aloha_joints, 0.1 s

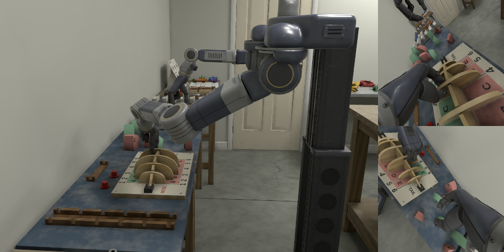R joints 89 86 -88 90 94 -71 -21, 414 -458 202, -24 -8 -97, 91 33 -26, 27, tips 15 26 125, 23 68 126, 7 68 126, -10 40 66, -21 39 60. L joints -8 62 -71 49 84 -53 -48, 500 -185 73, 4 -5 -100, 1 100 -5, 5, tips 15 -35 124, 23 -54 125, 7 -54 125, -10 -43 56, -22 -42 51. Torso joints 680. Base. Camera 238 1115 553, 8 -96 -27, -100 -9 -1
[-0.142, 1.082, -1.247, 0.849, 1.467, -0.920, -0.835, 0.05, 0.015, -0.035, 0.124, 0.023, -0.054, 0.125, 0.007, -0.054, 0.125, -0.010, -0.043, 0.056, -0.022, -0.042, 0.051, 1.562, 1.500, -1.531, 1.563, 1.637, -1.248, -0.367, 0.28, 0.015, 0.026, 0.125, 0.023, 0.068, 0.126, 0.007, 0.068, 0.126, -0.010, 0.040, 0.066, -0.021, 0.039, 0.060, 0.680, 0.000, 0.000, 0.000]

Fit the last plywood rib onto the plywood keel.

[-0.148, 1.072, -1.248, 0.832, 1.471, -0.908, -0.852, 0.00, 0.016, -0.046, 0.120, 0.022, -0.049, 0.123, 0.006, -0.049, 0.123, -0.010, -0.042, 0.056, -0.021, -0.041, 0.051, 1.562, 1.501, -1.529, 1.563, 1.638, -1.249, -0.367, 0.28, 0.014, 0.026, 0.125, 0.023, 0.068, 0.126, 0.007, 0.068, 0.126, -0.010, 0.040, 0.066, -0.021, 0.039, 0.060, 0.679, 0.000, 0.000, 0.000]
